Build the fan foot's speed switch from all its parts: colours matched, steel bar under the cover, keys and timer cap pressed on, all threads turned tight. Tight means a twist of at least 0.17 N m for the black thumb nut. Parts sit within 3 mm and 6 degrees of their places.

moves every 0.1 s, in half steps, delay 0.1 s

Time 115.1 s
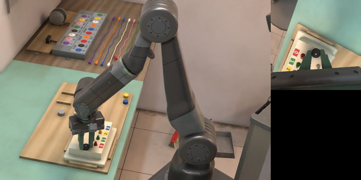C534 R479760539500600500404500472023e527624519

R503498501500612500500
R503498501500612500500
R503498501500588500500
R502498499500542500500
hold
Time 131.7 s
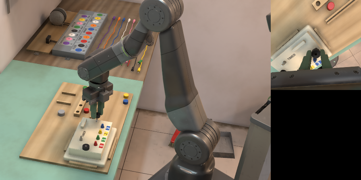C534 R486754577500600500569500572023e530626536

hold
R502504499
R502512499
R502516499
R502516499
R502516499
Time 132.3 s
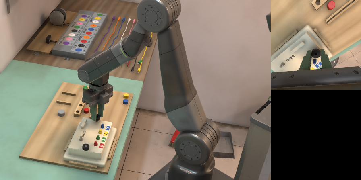C534 R486757577500600500569500572023e528626536

R502516499
R502510499
hold
hold
R500502500501548502500
R500502500501596502500
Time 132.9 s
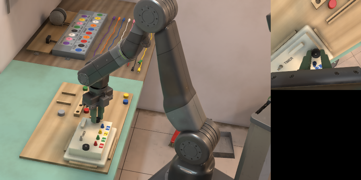C534 R486759577500600500569500572023e526627538

R502500499500612500500
R502500499500612500500
R502500499500612500500
R500500500500612500500
R500500500500612500500
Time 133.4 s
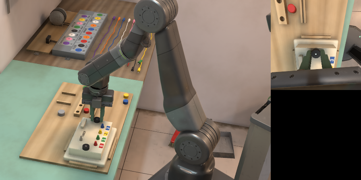C534 R486759577500600500598500482023e526627538

R500500500500612500500
R500500500500614500500
R500500500500614500500
R500500500500612500500
R500500500500612500500
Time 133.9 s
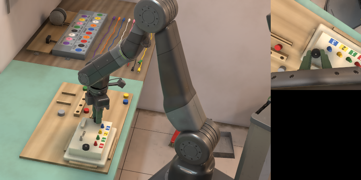C534 R486760577500600500532500405023e526627538

R500500500500612500500
R500500500500612500500
R500500500500612500500
R500500500500612500500
R500500500500612500500
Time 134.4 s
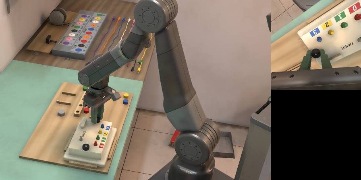C534 R486760577500600500433500426023e526627537

R500500500500612500500
R500500500500612500500
R500500500501612502500
R500500500501614502500
R500500500500614500500
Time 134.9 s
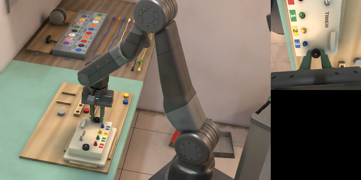C534 R486760577500600500403500523023e526628538

R500500500501612502500
R500500500501604502500
R500500500500566500500
hold
hold
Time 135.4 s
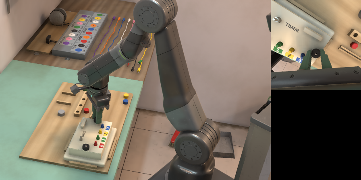C534 R486760577500600500459500591023e526628538

hold
R500500500501500502510
hold
hold
hold
hold
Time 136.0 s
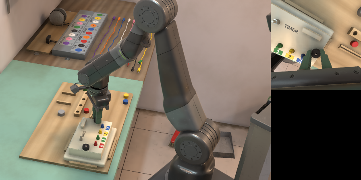C534 R486760577500600500461500592023e526628538

hold
R503498498500474500500
R503498498500428500500
R502498499500398500500
R502498499500388500500
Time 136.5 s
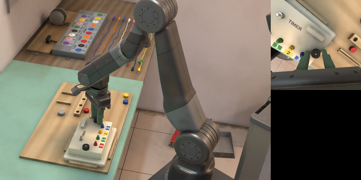C534 R486760577500600500439500579033e526628538

R502498499500386500500
R502500499500388500500
R500500500500388500500
R502498499500388500500
R502498499500386500500
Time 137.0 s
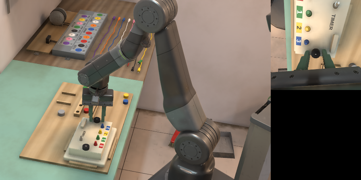C534 R486760577500600500401500485033e526628538

R502498499500386500500
R502500499500388500500
R502500499500388500500
R502498499500388500500
R502498499500386500500
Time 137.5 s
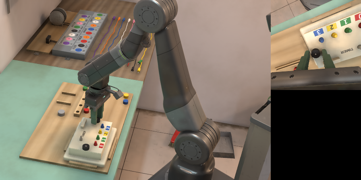C534 R486760577500600500465500406033e526628538

R502498499500386500500
R502500499500388500500
R500498500500388500500
R502498499500388500500
R502498499500386500500
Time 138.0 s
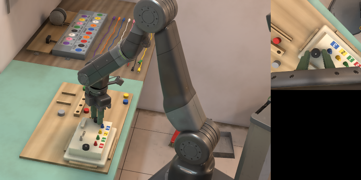C534 R486759577500600500566500425033e526628538

R502500499500386500500
R502500499500388500500
R503498501501388502500
R503498501499412503500
R502498499500458500500
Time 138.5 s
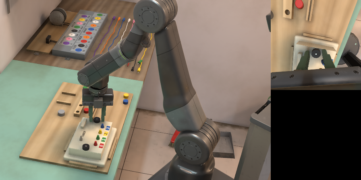C534 R486759577500600500598500522033e526627537

hold
R502500499500500500500
R502500499
hold
R500498500500500500467
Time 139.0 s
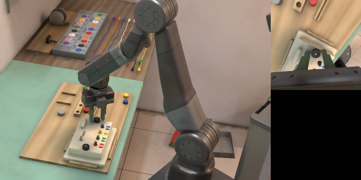C534 R486759577500600500592500539033e526627538

hold
hold
hold
hold
hold
R501500497500526500500
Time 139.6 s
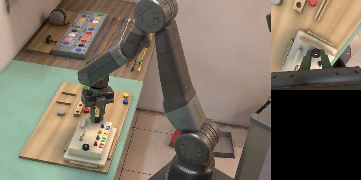C534 R486759577500600500592500540023e526627538

R502500499500572500500
R501500497500602500500
R501500497500612500500
R501500497500612500500
R501500497500612500500
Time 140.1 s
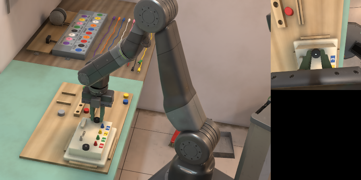C534 R486759577500600500596500474023e526627538

R499498498500614500500
R499498498500614500500
R499498498500614500500
R499498498500614500500
R499498498500612500500
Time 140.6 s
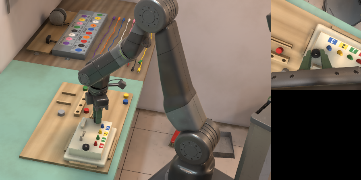C534 R486759577500600500523500403023e526627537

R500498500500612500500
R500498500500614500500
R500498500500614500500
R500498500500612500500
R500498500500612500500
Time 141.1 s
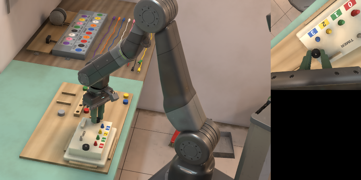C534 R486760577500600500426500433023e526627537

R500498500500614500500
R500498500500614500500
R501498502500612500500
R501498502500612500500
R501498502500614500500
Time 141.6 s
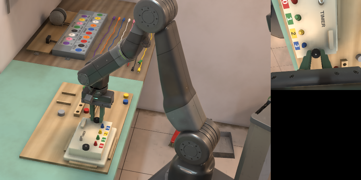C534 R486760577500600499410500543023e526628538

R501498502502614499500
R503498501502586499500
R503498501500542500500
hold
hold
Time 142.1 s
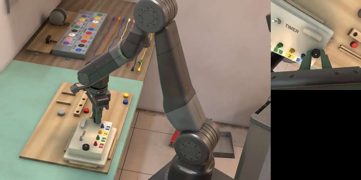C534 R486760577500600500461500592023e526628538

R503498501500498500510
hold
hold
hold
hold
hold
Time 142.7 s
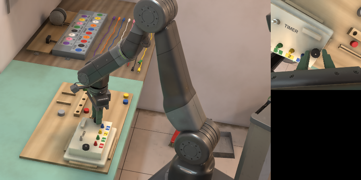C534 R486759577500600500461500592033e526628538

R502498499500492500500
R502498499500452500500
R502500499501410502500
R501500497501392502500
R501498497500388500500
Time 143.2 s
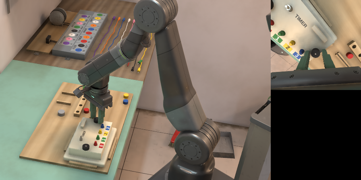C534 R486760577500600500424500565033e526627538

R502498499500386500500
R503500501500386500500
R502500499500388500500
R502498499500388500500
R502498499500388500500
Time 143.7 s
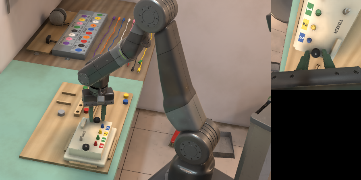C534 R486759577500600500406500465033e526627538

R502500499500386500500
R502500499500386500500
R502498499500388500500
R502498499500388500500
R500498500500386500500
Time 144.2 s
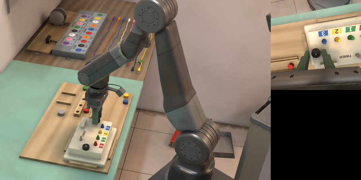C534 R486759577500600500486500401033e526627538

R500500500500386500500
R502500499500388500500
R502498499501388502500
R502498499501388502500
R502498499500388500500
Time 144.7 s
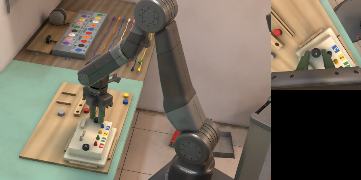C534 R486759577500600500580500441033e526627537

R502500499500386500500
R502500499500386500500
R502498499500396500500
R502498499500436500500
R502500499500476500500
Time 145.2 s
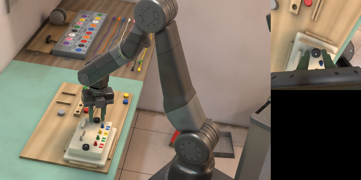C534 R486759577500600500593500538033e526627537

hold
hold
R502498499500502500467
hold
hold
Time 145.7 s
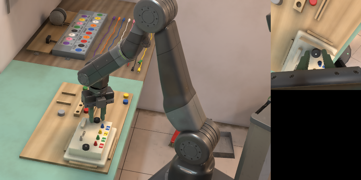C534 R486759577500600500592500539033e526627538

hold
hold
hold
R500498500500508500500
R500498500501548502500
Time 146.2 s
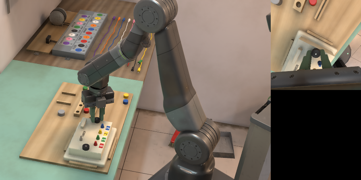C534 R486759577500600500593500537023e526628538

R500498500501590502500
R500498500500608500500
R502498499500612500500
R502498499500612500500
R502498499500612500500
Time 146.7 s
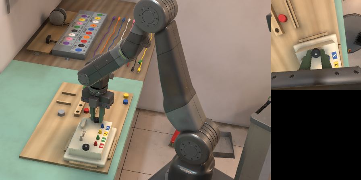C534 R486759577500600500589500454023e526627538

R502498499500614500500
R502498499500614500500
R502498499500612500500
R502498499500612500500
R502498499500614500500
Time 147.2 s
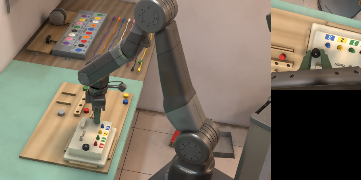C534 R486760577500600500502500400023e526627538

R502498499500614500500
R502498499500612500500
R502498499500612500500
R502498499500614500500
R502498499500614500500
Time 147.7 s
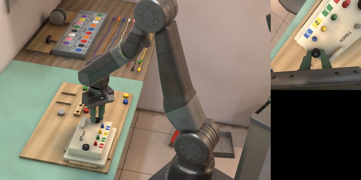C534 R486760577500600500413500450023e526627538

R502498499500612500500
R502498499500612500500
R502498499500614500500
R502498499500614500500
R502498499500612500500
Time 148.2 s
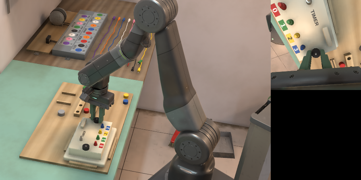C534 R486760577500600500415499553023e526627537

R502498499500604500500
R502498499500566500500
R502498499500524500500
hold
hold
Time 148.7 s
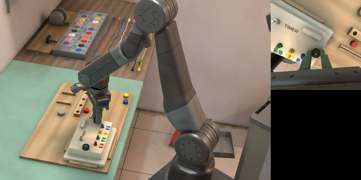C534 R486760577500600500461500592023e526627537

R500498500500500500510
hold
hold
R502498499
R502498499500492500500
R502498499500452500500
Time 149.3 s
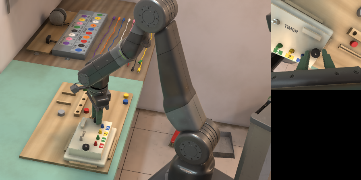C534 R486759577500600500460500592033e526627537

R502498499500410500500
R502500499500392500500
R502500499500388500500
R502498499500386500500
R502498499500386500500
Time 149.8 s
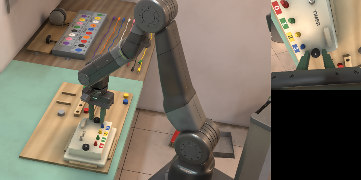C534 R486759577500600500404500528033e526627537

R502500499500388500500
R502500499500388500500
R502498499500386500500
R502498499500386500500
R502498499500388500500
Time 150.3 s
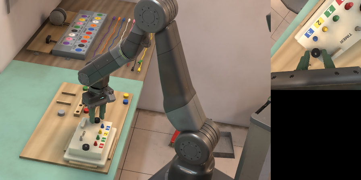C534 R486759577499600500430500429033e526627538

R502500499500388500500
R502500499500386500500
R502498499500386500500
R502498499500388500500
R502498499501388502500
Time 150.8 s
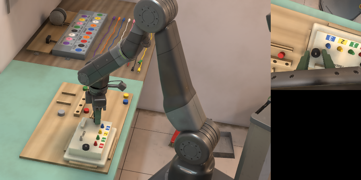C534 R486759577500600499529500404033e526627538

R502500499501388502500
R502500499500388500500
R500500500502386499500
R500498500500386500500
R502498499500388500500
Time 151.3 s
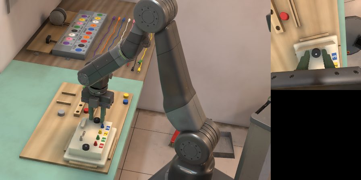C534 R486759577500600500600500490033e526628538

R503498501501396502500
R502498499500434500500
R502500499500476500500
R502500499
hold
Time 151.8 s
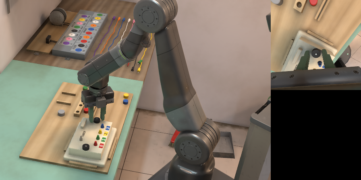C534 R486760577500600500592500540033e526627538

R502498499500502500467
hold
hold
hold
hold
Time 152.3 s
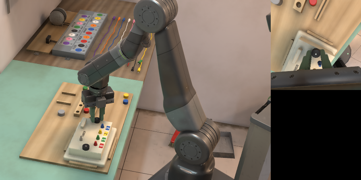C534 R486759577500600500592500539024e526627538

hold
R502500499500508500500
R502500499500548500500
R502500499500590500500
R502500499500608500500
R502500499500612500500
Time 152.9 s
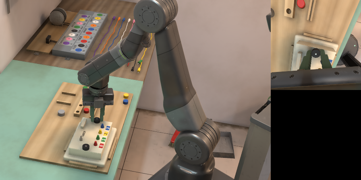C534 R486759577500600500600500505023e526627538

R502498499500612500500
R502498499500612500500
R502498499500614500500
R500498500500614500500
R500498500500612500500
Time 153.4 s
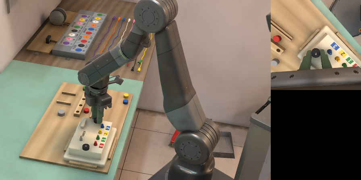C534 R486759577500600500553500415023e526627538

R500498500500612500500
R500498500500614500500
R500498500500614500500
R500498500500612500500
R500498500500612500500
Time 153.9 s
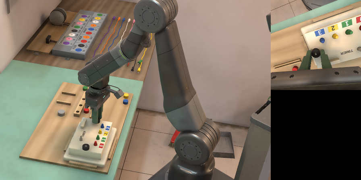C534 R486760577500600500450500413023e526627538

R500498500500614500500
R500498500500614500500
R500498500500612500500
R500498500500612500500
R502498499500614500500
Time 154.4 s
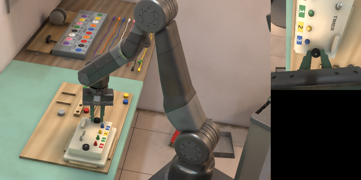C534 R486760577500600500400500502023e526627538

R502498499500614500500
R502498499500612500500
R502498499500604500500
R502498499500566500500
R502498499500526500500
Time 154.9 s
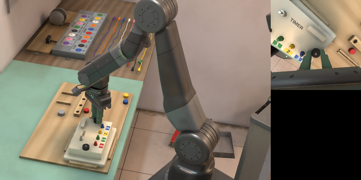C534 R486760577500600500450500587024e526627538

hold
hold
R502498499500502500510
hold
hold
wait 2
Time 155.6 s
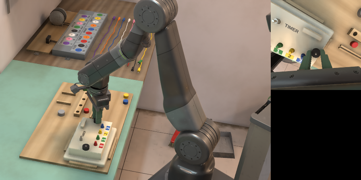C534 R486760577500600500460500592029e526627538

hold
R500494500
R501476502
R500456504500502500500
R493452524500514500500
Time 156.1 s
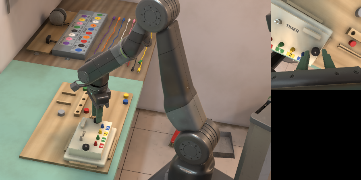C534 R486755578500600500461500592034e530626536

R482464549500528500500
R473500575500540500500
R466536587500546500500
R467554592500546500500
R468554587500544500500
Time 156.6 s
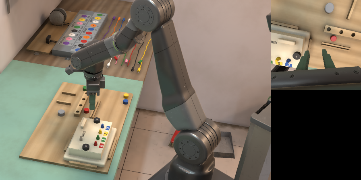C534 R479756595500600499492501600034e524630544

R476542568503538501500
R482530546503528501500
R492514523501514502500
R498504505500504500500
hold
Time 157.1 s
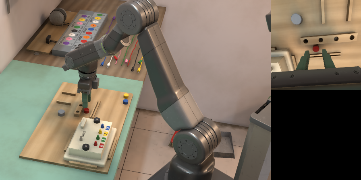C534 R474764609500600499518501598034e515641557

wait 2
R502498499
R502508499
R502526499
R502538499
R502538499
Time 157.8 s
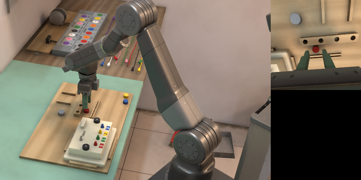C534 R474767609500600500518500598034e513642558

R501526497
R501510497
hold
hold
hold
